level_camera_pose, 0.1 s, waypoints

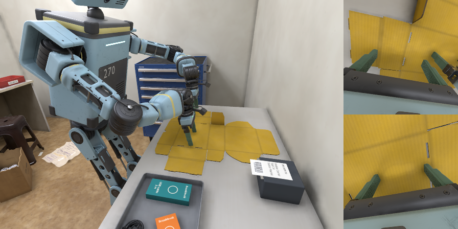R 79 501 778, 21 98 -5, -25 0 -97, 110. L 112 444 962, 11 98 -13, -26 -10 -96, 110. Base. Camera 518, -2 44 90, 100 5 0
R520625444521598495475500403110 L528611491511598487474490404110 B500500500

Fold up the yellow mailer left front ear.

R520628444521598496476501403110 L511614495511599490475493404110 B500501500
